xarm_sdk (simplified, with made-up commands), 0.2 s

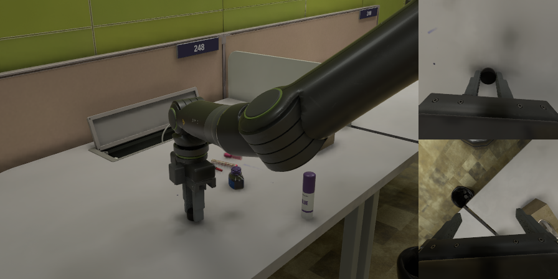R 603 55 1052, 0 0 -100, 0 100 0, 110. L 383 627 838, 0 0 -100, -93 -37 0, 30. Camera -419 686 1316, 92 -11 -37, -13 -99 -3
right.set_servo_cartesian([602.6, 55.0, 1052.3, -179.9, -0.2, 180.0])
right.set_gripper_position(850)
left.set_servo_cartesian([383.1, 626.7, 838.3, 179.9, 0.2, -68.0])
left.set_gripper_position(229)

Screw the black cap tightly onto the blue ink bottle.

right.set_servo_cartesian([602.6, 55.0, 1052.5, -179.9, -0.1, 180.0])
left.set_servo_cartesian([387.4, 622.6, 856.8, 179.8, -1.2, -64.5])
left.set_gripper_position(153)
